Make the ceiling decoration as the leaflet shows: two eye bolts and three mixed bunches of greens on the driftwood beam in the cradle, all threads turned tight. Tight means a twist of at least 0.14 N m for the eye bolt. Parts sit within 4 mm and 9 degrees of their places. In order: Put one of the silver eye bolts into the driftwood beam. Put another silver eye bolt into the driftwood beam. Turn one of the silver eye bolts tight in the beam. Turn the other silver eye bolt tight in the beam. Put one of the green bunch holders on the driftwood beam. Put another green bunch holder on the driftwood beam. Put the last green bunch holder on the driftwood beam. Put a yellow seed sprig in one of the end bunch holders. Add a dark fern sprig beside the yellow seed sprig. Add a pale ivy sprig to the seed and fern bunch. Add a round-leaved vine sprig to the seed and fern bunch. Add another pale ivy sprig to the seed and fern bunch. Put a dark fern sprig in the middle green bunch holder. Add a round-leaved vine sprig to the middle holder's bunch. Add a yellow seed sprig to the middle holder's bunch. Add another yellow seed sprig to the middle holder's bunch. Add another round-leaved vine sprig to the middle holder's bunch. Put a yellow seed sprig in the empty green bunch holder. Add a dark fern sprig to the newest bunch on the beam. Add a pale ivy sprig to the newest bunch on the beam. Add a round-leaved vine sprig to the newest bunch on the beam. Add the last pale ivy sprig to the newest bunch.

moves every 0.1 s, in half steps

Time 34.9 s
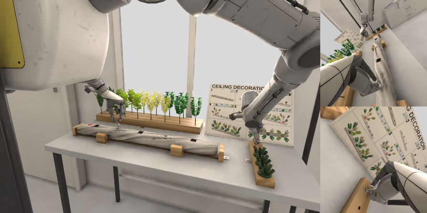C515 R614595451532594488534500594007t516534634i517567635m507547580r489543572e584492363 L447578475500600500400500503001t516462635i517437636m507453580r489456572e348521431

R494496500
hold
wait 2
Rt501504500i501497500
Rt501505500i501495500
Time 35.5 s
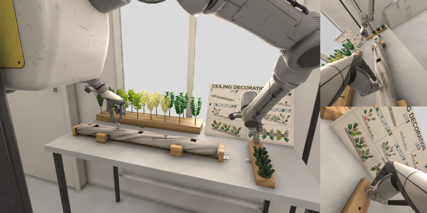C515 R613595451532594488534500594006t516535634i517566635m507547580r489543572e584492363 L447578475500600500400500503001t516462635i517437636m507453580r489456572e348521431

Rt501505500
Rt501505500i500495500
Rt501505500i500495500
Rt501505500i500495500
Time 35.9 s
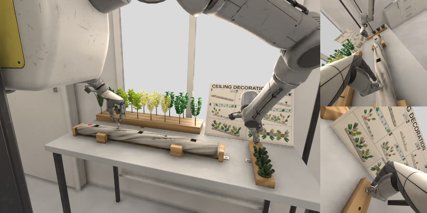C515 R613595451532594488534500594000t517542635i517560636m507547580r489543572e584492363 L447578475500600500400500503001t516462635i517437636m507453580r489456572e348521431

Rt501504500i501495500
Rt500505498i501494498r500500499
R497494499t501514495i502485494m500500497r500500497
R497486499t502522491i504478490
